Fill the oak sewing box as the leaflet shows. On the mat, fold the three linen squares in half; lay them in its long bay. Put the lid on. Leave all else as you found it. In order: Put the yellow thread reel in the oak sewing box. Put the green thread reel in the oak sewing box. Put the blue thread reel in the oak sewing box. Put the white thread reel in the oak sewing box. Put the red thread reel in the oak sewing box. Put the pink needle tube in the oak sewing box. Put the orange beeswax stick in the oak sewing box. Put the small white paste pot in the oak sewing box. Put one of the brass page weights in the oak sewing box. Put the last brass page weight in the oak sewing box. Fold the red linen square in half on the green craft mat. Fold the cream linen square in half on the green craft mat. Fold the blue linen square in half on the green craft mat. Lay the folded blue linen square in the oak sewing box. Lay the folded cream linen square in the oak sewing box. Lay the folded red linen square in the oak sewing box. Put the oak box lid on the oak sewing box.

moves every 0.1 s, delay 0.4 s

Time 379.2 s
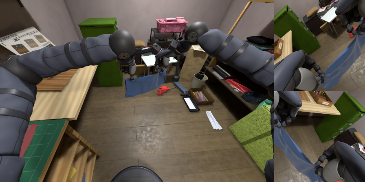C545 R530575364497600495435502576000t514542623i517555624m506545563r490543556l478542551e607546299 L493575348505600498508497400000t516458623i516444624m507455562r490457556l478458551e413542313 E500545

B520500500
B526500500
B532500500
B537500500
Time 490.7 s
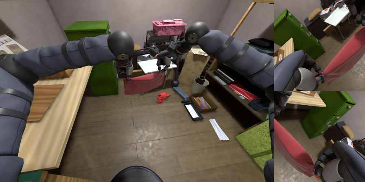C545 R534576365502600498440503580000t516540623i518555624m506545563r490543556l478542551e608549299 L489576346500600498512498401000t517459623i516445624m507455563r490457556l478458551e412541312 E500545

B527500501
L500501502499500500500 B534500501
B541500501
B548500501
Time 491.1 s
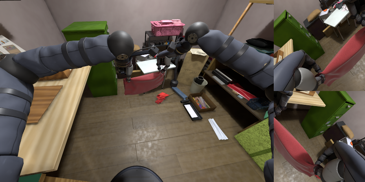C545 R533575365502600498439502579000t516540623i518555624m506545563r490543556l478542551e608549300 L489575347500600498512498401000t517459623i516445624m507455563r490457556l478458551e412541313 E500545

B554500500
B559500500
B563500500
B566500500
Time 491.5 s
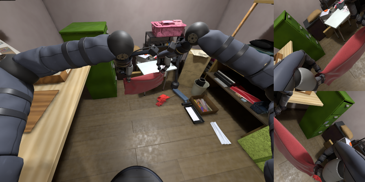C545 R534576365502600498439502580000t516540623i518555624m506545563r490543556l478542551e608549300 L489575346500600497512497401000t517459623i516445624m507455563r490457556l478458551e412541313 E500545

B569500500
B571500501
B572500501
B572500501
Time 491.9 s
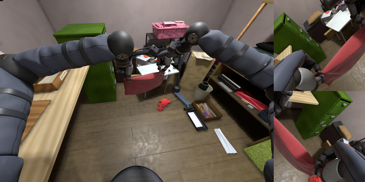C545 R534576365502600498439503580000t516540623i518555624m506545563r490543556l478542551e608549299 L489575346500600497512497401000t517459623i516445624m507455563r490457556l478458551e412541312 E500545

B572500500
B571500500
B569500500
B566500501
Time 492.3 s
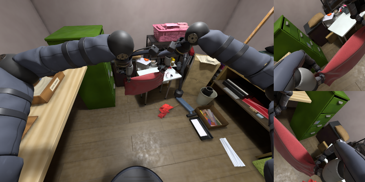C545 R534576365502600498439503580000t516540623i518555624m506545563r490543556l478542551e608549299 L489576346500600497512497401000t517459623i516445624m507455563r490457556l478458551e412541312 E500545

B562500501
B557500500
B552500500
B547500500
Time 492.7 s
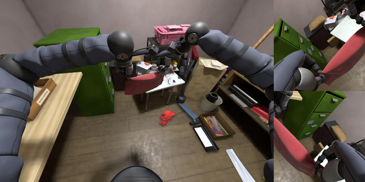C545 R534576365502600498439503580000t516540623i518555624m506545563r490543556l478542551e608549299 L489576346500600497512497401000t517459623i516445624m507455563r490457556l478458551e412541312 E500545

B541500500
B533500500
B526500501
B519500500
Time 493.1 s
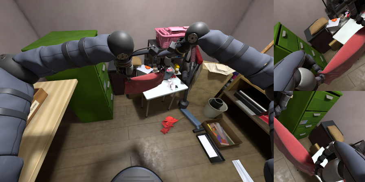C545 R534576365502600498439503579000t516540623i518555624m506545563r490543556l478542551e608549299 L489576346500600497512497401000t517459623i516445624m507455563r490457556l478458551e412541312 E500545

B511500500
B504500501
B502500505
B503500512
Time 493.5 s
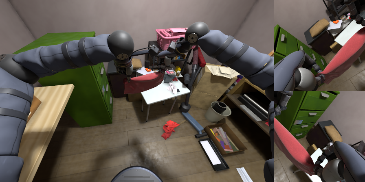C545 R534576365502600498439503579000t516540623i518555624m506545563r490543556l478542551e608549299 L489576346500600497512497401000t517459623i516445624m507455563r490457556l478458551e412541312 E500545

B506500521
L498501502 B509500529
B511500537
R498500500 B513501544
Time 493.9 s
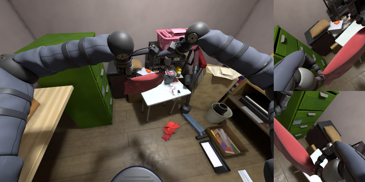C545 R533576365502600498439503579000t516540623i518555624m506545563r490543556l478542551e608549299 L489575346500600497512497401000t517459623i516445624m507455563r490457556l478458551e412541312 E500545

B515501551
B517501556
R499500501 L499500500500499500500 B519501562
L499500500 B521501567
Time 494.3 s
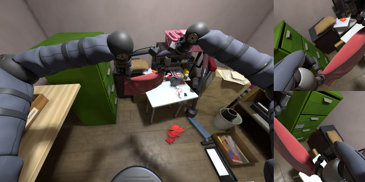C545 R534576365502600498439503580000t516540623i518555624m506545563r490543556l478542551e608549299 L488576346500600497512497401000t517459623i516445624m507455563r490457556l478458551e412541312 E500545

B522502572
B523502576
B524502579
B525502580
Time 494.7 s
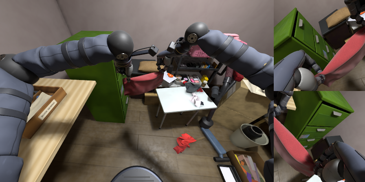C545 R533576365502600498439503580000t516540623i518555624m506545563r490543556l478542551e607549299 L488575346500600497513497401000t517459623i516445624m507455563r490457556l478458551e412541312 E500545

L499500500 B526502583
R499500500 B526502584
B526502584
B526502583
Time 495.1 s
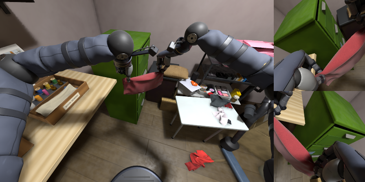C545 R533576365502600498439503579000t516540623i518555624m506545563r490543556l478542551e608549299 L488575346500600497513497401000t517459623i516445624m507455563r490457556l478458551e412541312 E500545

B525502582
B524502580
B523502576
B522502572
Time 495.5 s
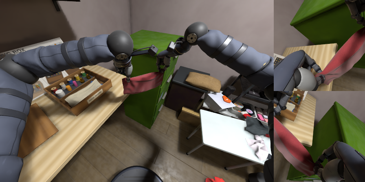C545 R533576365502600498439503579000t516540623i518555624m506545563r490543556l478542551e607549299 L488576346500600497513497401000t517459623i516445624m507455563r490457556l478458551e412541312 E500545

B521502568
B520502564
L501500499 B518501558
R501499499 B516501551
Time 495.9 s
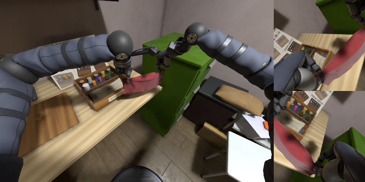C545 R533576365502600498439503579000t516540623i518555624m506545563r490543556l478542551e605549303 L488576346500600497513497401000t517459623i516445624m507455563r490457556l478458551e409541311 E500545

B514501545
B512501539
B509501532
B507501524
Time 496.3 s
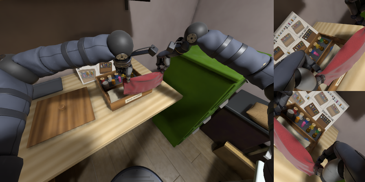C545 R533576365502600498439503579000t516540623i518555624m506545563r490543556l478542551e608549299 L488576346500600497513497401000t517459623i516445624m507455563r490457556l478458551e412541312 E500545

R501500499 L501499499 B505501516
R502500499 L502499499 B502501508
hold
R501499499
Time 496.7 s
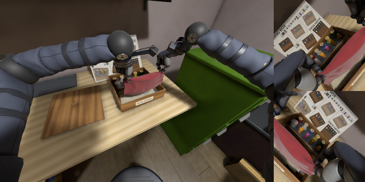C545 R533576365502600498439503579000t516540623i518555624m506545563r490543556l478542551e607549300 L488576346500600497513497401000t517459623i516445624m507455563r490457556l478458551e411541312 E500545

hold
L499500500500501500500
hold
L500500500500500500500
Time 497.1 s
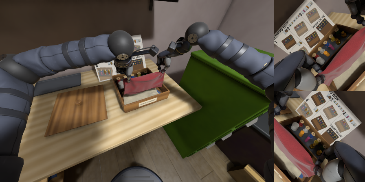C545 R534576365502600498439503580000t516540623i518555624m506545563r490543556l478542551e608549299 L489576346500600497513497401000t517459623i516445624m507455563r490457556l478458551e412541312 E500545

hold
hold
B500500500
hold
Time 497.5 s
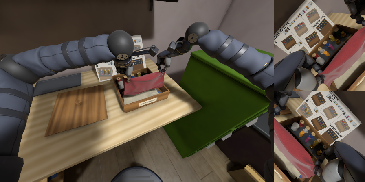C545 R534576365502600498439503580000t516540623i518555624m506545563r490543556l478542551e608549299 L488576346500600497512497401000t517459623i516445624m507455563r490457556l478458551e412541312 E500545

hold
hold
hold
hold
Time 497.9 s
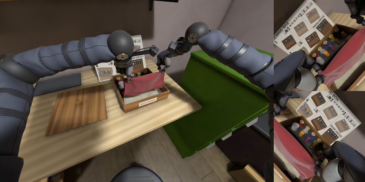C545 R534576365502600498439503580000t516540623i518555624m506545563r490543556l478542551e608549299 L488576346500600497513497401000t517459623i516445624m507455563r490457556l478458551e412541312 E500545

hold
hold
hold
hold
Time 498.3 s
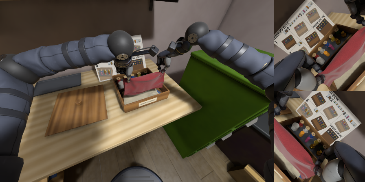C545 R534576365502600498439503580000t516540623i518555624m506545563r490543556l478542551e608549299 L488576346500600497513497401000t517459623i516445624m507455563r490457556l478458551e412541312 E500545

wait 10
R503507497 L503506498
R506513495 L505513496
R507517494 L507517494
R507516495500501500500 L506516495500501500500
R504515495 L504515496
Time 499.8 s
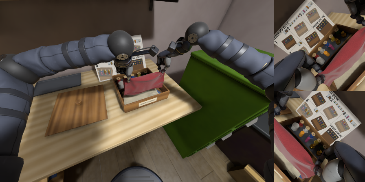C545 R534576365502600498439503580000t516540623i518555624m506545563r490543556l478542551e608549299 L488576346500600497513497401000t517459623i516445624m507455563r490457556l478458551e412541312 E500545

R502514496 L502515496
R501515496 L501514496
R501514497 L501514497
R500512500 L500513500
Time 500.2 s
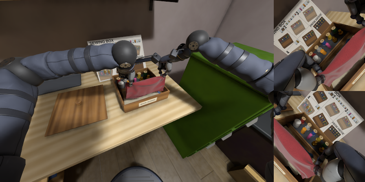C545 R536583363502600498440503580000t516540623i518555624m506545563r490543556l478542551e612553296 L491583344500600497512497401000t517459623i516445624m507455563r490457556l478458551e414545314 E500545

R499511502 L499511502
R498510506 L497510505
R496508508 L496508508
R496508509 L496507509
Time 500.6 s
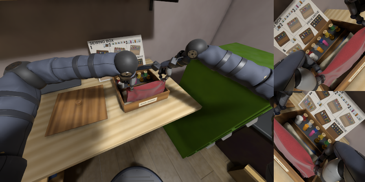C545 R537588362502600498440503580000t516540623i518555624m506545563r490543556l478542551e613555295 L492588343500600497512497401000t517459623i516445624m507455563r490457556l478458551e414548314 E500545

R496507509 L496507509
R496507509 L496507509
R496507509 L496507509e498501499
R496507508 L496507509e498500499
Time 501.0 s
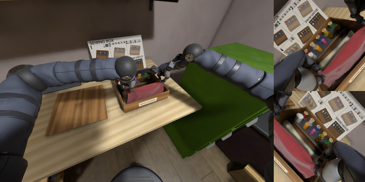C545 R536592364502600498440503580000t516540623i518555624m506545563r490543556l478542551e612557296 L491592345500600497512497401000t517459623i516445624m507455563r490457556l478458551e413550314 E500545

R497506509 L496507509
R496508509 L496508509
R496510510 L496509509
R496510510 L496510510
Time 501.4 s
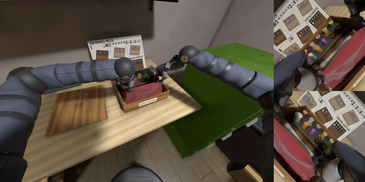C545 R534596368502600498440503580000t516540623i518555624m506545563r490543556l478542551e609558298 L489596349500600497512497401000t517459623i516445624m507455563r490457556l478458551e412552313 E500545

R495510510 L496511510
R496510510e493502505 L495511510
R496510509e493501505 L495510509
R496510509 L496510509
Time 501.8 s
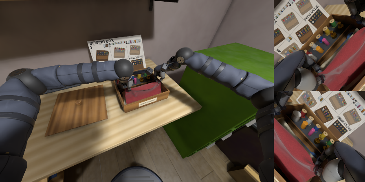C545 R533599372502600498440503580000t516540623i518555624m506545563r490543556l478542551e606560301 L488599353500600497512497401000t517459623i516445624m507455563r490457556l478458551e411553313 E500545

R496511510 L496510510
R495511510 L496511510
R495510510 L496510510
R496510510 L496510509
